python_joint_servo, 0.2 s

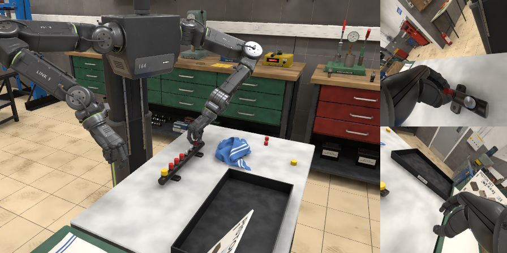R joints 2 99 -34 125 49 -27 43, 401 -362 176, 0 0 -100, 97 25 -1, 31, tips 13 18 105, 20 61 105, 5 61 106, -8 34 55, -18 33 50. L joints 70 44 -115 117 82 -32 -41, 298 60 65, 0 0 -100, 30 95 0, 11, tips 13 -27 105, 20 -50 106, 5 -50 105, -9 -36 47, -18 -35 43. Torso joints 817. Base. Camera 1074 -710 603, -66 63 -40, 69 73 1
right.servo_j([0.028, 1.734, -0.591, 2.182, 0.863, -0.463, 0.755])
right.gripper.move(0.031)
right.move_thumb(0.013, 0.018, 0.105)
right.move_index(0.020, 0.061, 0.105)
right.move_middle(0.005, 0.061, 0.106)
right.move_ring(-0.008, 0.034, 0.055)
right.move_little(-0.018, 0.033, 0.050)
left.servo_j([1.217, 0.759, -2.007, 2.044, 1.435, -0.564, -0.715])
left.gripper.move(0.011)
left.move_thumb(0.013, -0.027, 0.105)
left.move_index(0.020, -0.050, 0.106)
left.move_middle(0.005, -0.050, 0.105)
left.move_ring(-0.009, -0.036, 0.047)
left.move_little(-0.018, -0.035, 0.043)
torso.move(0.817)
base.move(0.000, 0.000, 0.000)

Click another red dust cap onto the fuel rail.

right.servo_j([0.027, 1.732, -0.590, 2.181, 0.865, -0.463, 0.753])
left.servo_j([1.195, 0.747, -2.011, 2.015, 1.433, -0.549, -0.733])
left.gripper.move(0.000)
left.move_thumb(0.015, -0.049, 0.096)
left.move_index(0.018, -0.039, 0.102)
left.move_middle(0.004, -0.039, 0.100)
left.move_ring(-0.009, -0.036, 0.048)
